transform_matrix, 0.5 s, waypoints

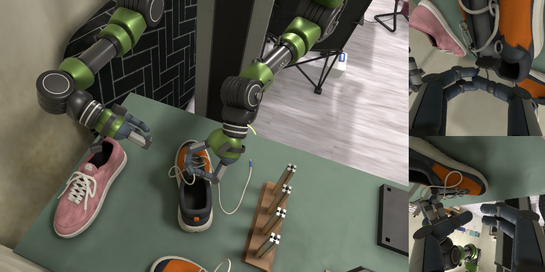R 435 -131 171, -34 56 -75, -63 -73 -26, 13, tips 0 -15 130, 12 14 130, -12 15 131. L 501 -5 146, 53 -62 -57, 47 78 -41, 0, tips 0 3 125, 12 -9 134, -12 -3 128. Base. Camera 810 71 790, -55 -8 -83, -22 98 4
right matrix: 0.699 -0.628 -0.341 0.435 -0.384 -0.732 0.563 -0.131 -0.603 -0.262 -0.753 0.171; gripper: 0.013; thumb: 0.000 -0.015 0.130; index: 0.012 0.014 0.130; middle: -0.012 0.015 0.131
left matrix: -0.703 0.469 0.534 0.501 0.048 0.781 -0.623 -0.005 -0.709 -0.412 -0.572 0.146; gripper: 0.000; thumb: 0.000 0.003 0.125; index: 0.012 -0.009 0.134; middle: -0.012 -0.003 0.128
base: 0.000 0.000 0.000

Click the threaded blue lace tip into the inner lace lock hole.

right matrix: 0.699 -0.628 -0.341 0.435 -0.384 -0.733 0.562 -0.130 -0.603 -0.262 -0.753 0.171; index: 0.012 0.014 0.131
left matrix: -0.718 0.449 0.532 0.499 0.027 0.782 -0.623 -0.001 -0.695 -0.433 -0.574 0.137; thumb: 0.000 -0.008 0.118; index: 0.012 0.007 0.122; middle: -0.012 0.006 0.123
